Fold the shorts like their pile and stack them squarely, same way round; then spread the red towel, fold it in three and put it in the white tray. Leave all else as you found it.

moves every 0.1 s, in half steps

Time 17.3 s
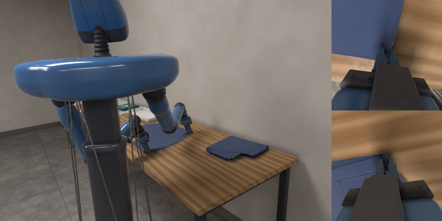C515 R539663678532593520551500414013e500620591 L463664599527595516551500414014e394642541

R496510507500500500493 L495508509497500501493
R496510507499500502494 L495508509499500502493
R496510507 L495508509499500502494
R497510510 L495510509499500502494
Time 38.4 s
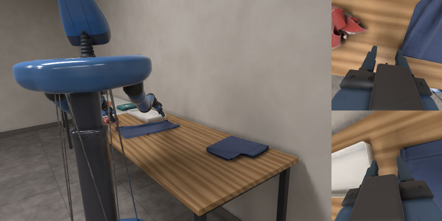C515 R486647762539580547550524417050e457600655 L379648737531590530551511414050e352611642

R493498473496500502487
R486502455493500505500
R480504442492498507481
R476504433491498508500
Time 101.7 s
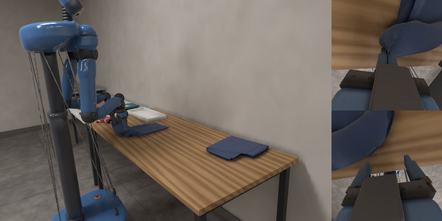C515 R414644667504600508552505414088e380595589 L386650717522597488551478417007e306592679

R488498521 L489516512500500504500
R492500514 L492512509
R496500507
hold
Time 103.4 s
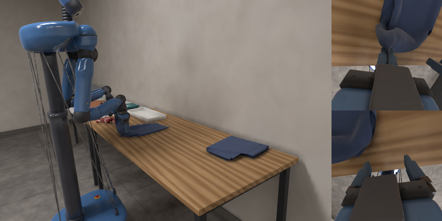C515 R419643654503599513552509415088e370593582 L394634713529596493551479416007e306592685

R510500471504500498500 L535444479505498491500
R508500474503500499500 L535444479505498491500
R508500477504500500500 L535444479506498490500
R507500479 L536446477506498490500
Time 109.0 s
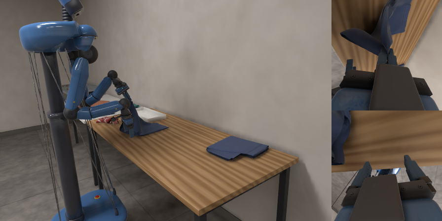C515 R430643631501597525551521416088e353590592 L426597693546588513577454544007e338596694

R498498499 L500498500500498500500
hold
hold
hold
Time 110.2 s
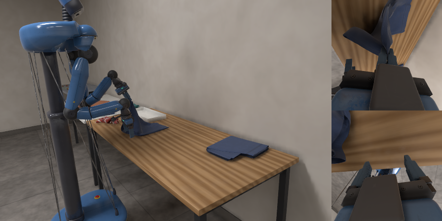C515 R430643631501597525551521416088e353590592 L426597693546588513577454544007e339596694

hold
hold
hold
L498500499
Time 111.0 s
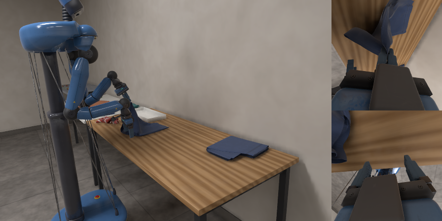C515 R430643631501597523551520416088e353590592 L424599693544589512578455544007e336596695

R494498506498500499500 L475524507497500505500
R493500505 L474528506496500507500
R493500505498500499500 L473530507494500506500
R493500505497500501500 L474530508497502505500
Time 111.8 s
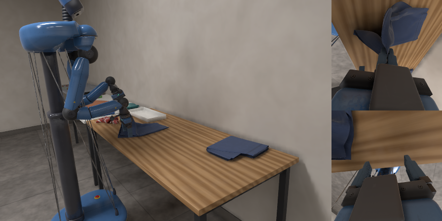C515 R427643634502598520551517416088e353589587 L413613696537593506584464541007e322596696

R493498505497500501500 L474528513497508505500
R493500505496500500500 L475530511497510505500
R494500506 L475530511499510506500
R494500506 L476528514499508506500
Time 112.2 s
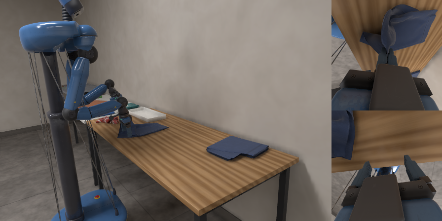C515 R425643635502598518551515415088e354589585 L408619699533594501588469536007e315595695

R493500505497500501500 L477526512499508506500
R494500503 L480522511498506503500
L486516508499504502500
R499500502 L490510506501504503500
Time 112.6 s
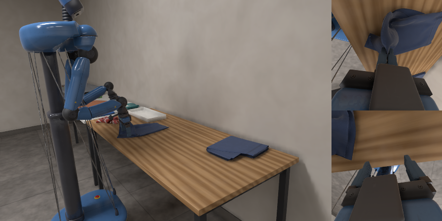C515 R424643636502599517551514415088e355589584 L404624702531595499590471532007e310594693

L495504504
hold
L500500500
hold
R497498501500500500490
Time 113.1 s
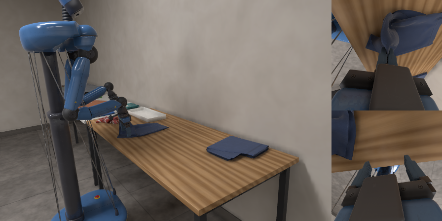C515 R424643636502599517551514415088e355589584 L403625702530595499591472531007e310594693

R495498504 L499502502500504500500
R495498509498502499500 L499506506500510500500
R493498512497504501500 L498510511502514501500
R489498515499506502500 L499514513502516501500
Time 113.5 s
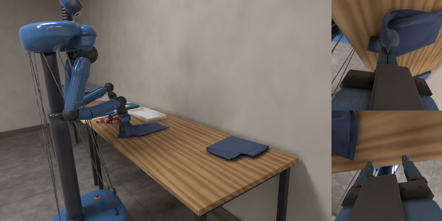C515 R423643638502599516550513414078e357589582 L403627703530595497593472524007e310594692

R487498518499506502500 L499516518503520499500
R486498524497508501500 L500518521504526500500
R484498528497510501500 L499522522504530500500
R483498529497510501500 L499524522504530500500
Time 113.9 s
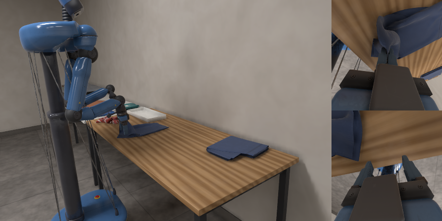C515 R419643643502599514543511410078e361590579 L403632708529596494596471503007e311594690

R485498530497510501500 L499522522507532500500
R485498530499510502500 L498522524507532500500
R482498531499510502500 L499520522504532500500
R484498532497510501500 L498518520504534500500
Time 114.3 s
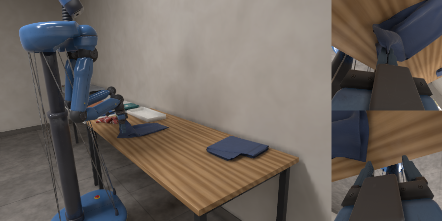C515 R415642650503599512536510407078e368591578 L402637713527596491593471478007e313595688

R485500530497510501500 L498520520505534499500
R486500529497510501500 L498518520505532499500
R488498530499510502500 L498516520505532499500
R487500531498510503500 L499518518505532499500
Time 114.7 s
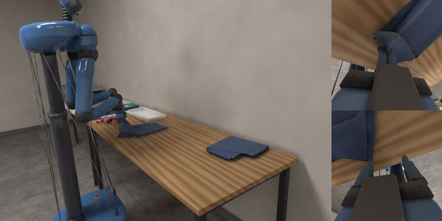C515 R412642657503599510528509404078e374593580 L402641718526596487584471454007e316595688

R487502531498510503500 L499518518504532498500
R488502532499510502500 L498516520504534498500
R488504532499510502500 L497514517505534499500
R488506532499512502500 L498514515504532500500
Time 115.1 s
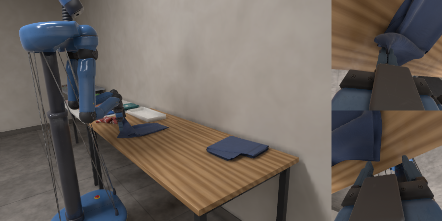C515 R410643664502600508521508403078e378595585 L402644721524596485571472436007e320596689

R489508531498512503500 L497516517503532499500
R491508532498510503500 L499514518504532498500
R491510532499510502500 L498514515505532499500
R491512532499512502500 L496514514505532499500
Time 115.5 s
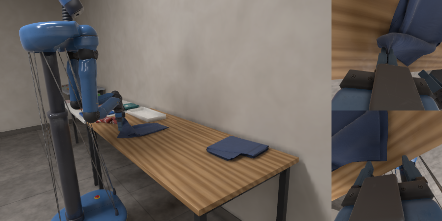C515 R407645672501600506511506401078e382596592 L401648725520596481551473418007e323596690

R492510530499510502500 L499510513504530498500
R494510527499508502500 L500508512504528498500
R496510523499508502500 L498506508503524499500
R495508520499506502500 L499506506503518499500
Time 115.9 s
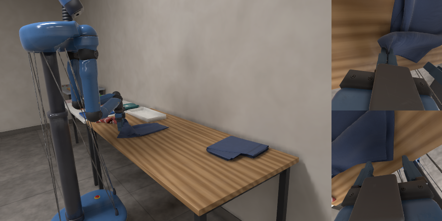C515 R406648677500600505504505400078e384596597 L401650728518596480533475409007e326596692

R496504514499504502500 L499504506503514499500
R498504508500504500500 L500502504503510499500
R499502506
L500500500500502500500
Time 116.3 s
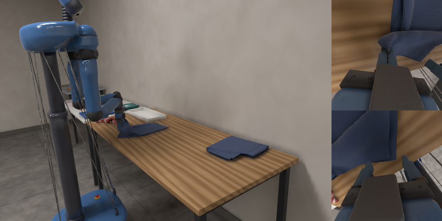C515 R406649679500600505502505400078e385596599 L401651728517596480528476407007e327596692

hold
hold
hold
R499506497500500500494
R498512496
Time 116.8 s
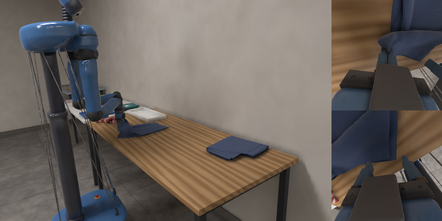C515 R406649679500600505502505400078e385596599 L401651728517596480527475407007e327596693

R495520497
R495526497499502502500
R497528498
R498528499498502499500
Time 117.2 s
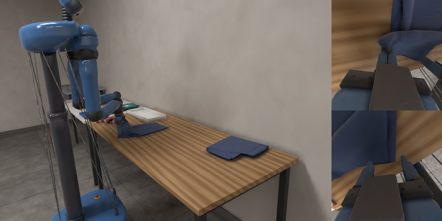C515 R405655679499600504501504400072e385596599 L401651728517596480527475407007e327596693

R498528499
R498528499
R498528499
R498528499
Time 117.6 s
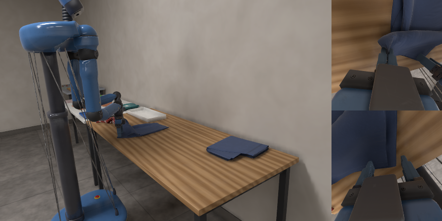C515 R404661678500600503501503400072e385596599 L401651728517596480527475407007e327596693

R500522500
R500516500
hold
hold
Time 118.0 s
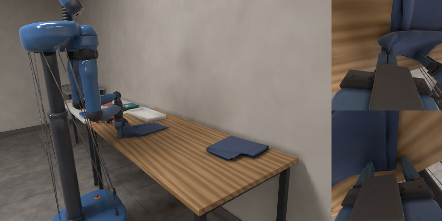C515 R404664678500600504501504400072e385596599 L401651728517596480527475407007e327596692

R501504498
hold
R501502498500500500493
hold
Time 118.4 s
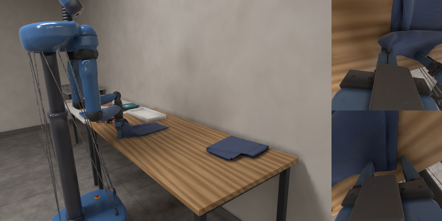C515 R404664678500600505501505400072e385596599 L401651728517596480527475407007e327596692

hold
hold
hold
hold
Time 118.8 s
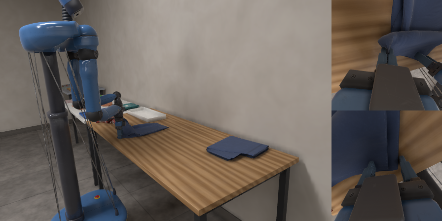C515 R404664679500600505501505400065e385596599 L401651728517596480527475407007e327596693

R499504497497500501493
R499504502
R500504504500500500492
R500504507
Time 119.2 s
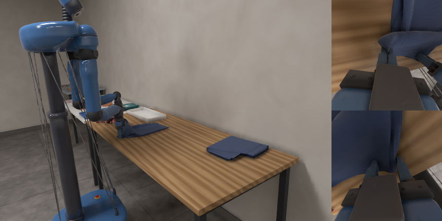C515 R404664679500600505501505400050e385596599 L401651728517596480527475407007e327596693

R500504504500500500493
R500504507
R499504506500500500493
R499504506503500499500
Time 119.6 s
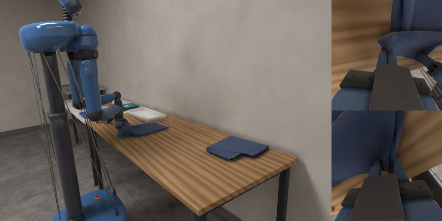C515 R404664681500600507501507400036e385597600 L401651728517596480527475407007e327596692

R500504504502500501492
R500504507500500500500
R499504506500502500493
R499504506
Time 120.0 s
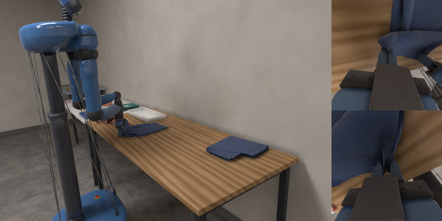C515 R404664683500600508500508400022e385597601 L401651728517596480527475407007e327596692

R500506507502500501492
R500506507
R499504506501500498493
R499504509503500499493
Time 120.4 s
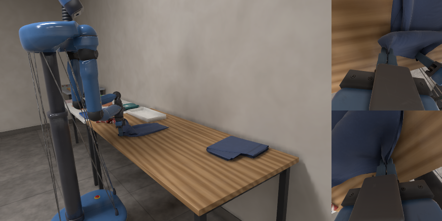C515 R404664685500599510500510401007e385597602 L401651728517596480527475407007e327596692

R500506507
R500506507502500501500
hold
R501504503
hold
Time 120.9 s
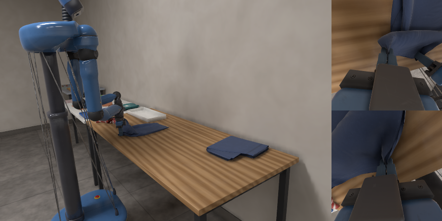C515 R404664686500599511500511401007e385597602 L401651728517596480527475407007e327596692

hold
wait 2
R501498498501498498500 L498498499502502501500
R504490498500494496500 L499496497504504500500
R505480496499492495500 L498492496506504501500
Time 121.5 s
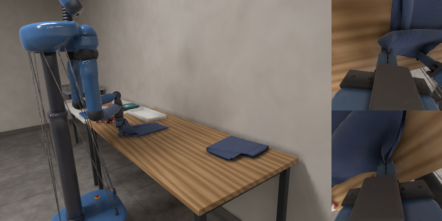C515 R405663686501599511503511401006e385597601 L400650728516597481526478406007e326596692

R507472492499490495500 L499488495508504502500
R509464492499488495500 L499486495511506502500
R512458491498488492500 L498484492512508503500
R513452489497484489500 L498480492512508503500
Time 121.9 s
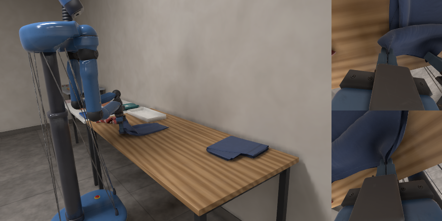C515 R407654684506599511513510401006e385597600 L400647726514598489522486403007e325596692

R515448490497482489500 L501476494512506503500
R518444492501484491500 L506470494510498499500
R523440492503486490500 L508464493507488492500
R527440493503486488500 L509460492504484489500
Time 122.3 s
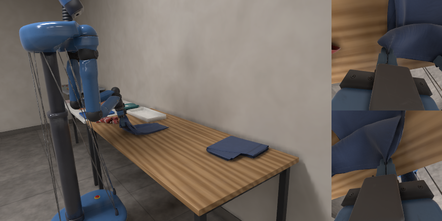C515 R411643682511599512525509404006e384596598 L401641725516599495525492403007e322596691

R530440496503486488500 L509456492504484489500
R532440500503486490500 L509454492504484489500
R536440502504486489500 L510452494503484490500
R536442505504486489500 L512450495503484490500
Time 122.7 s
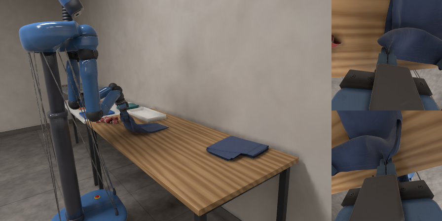C515 R418630681518597517536509407006e384596599 L403630724524597501536492407007e320596690

R536442505504488489500 L511450493504484489500
R536442505503488488500 L511450493504486489500
R535440507503488490500 L513450494504488489500
R536438509505492491500 L517450498503490490500
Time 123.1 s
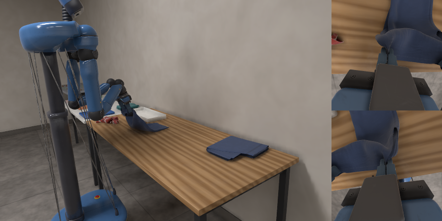C515 R426616683524595522546509412006e386597604 L406619722532594507545491411007e319596691

R540440511504494489500 L522450501505492491500
R541440517504494489500 L528448507506492490500
R543440518506496490500 L533448510505492491500
R543440518506496490500 L538446515507492492500
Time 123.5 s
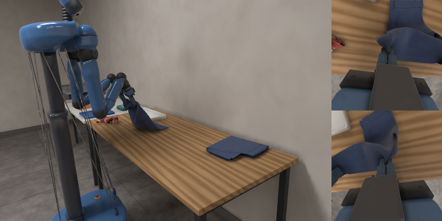C515 R437601687531591527551509414006e390596612 L413606724539591513551491414007e326596694

R544440520506494490500 L539446516506492490500
R544440520506494490500 L540446518506492490500
R544442520506496490500 L542446519505492491500
R545442521505496491500 L542448519506494490500
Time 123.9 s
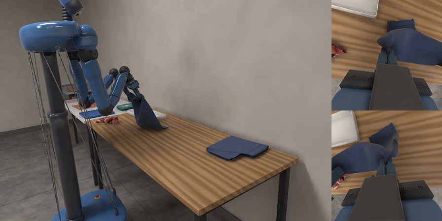C515 R447588691536587533555509417006e396594622 L423594728545587519555491417007e338596698

R544442523505496491500 L540448518508494491500
R544444523506498490500 L540448518507496492500
R544444523506500490500 L542448519505496491500
R546444524505500491500 L543450522505498491500
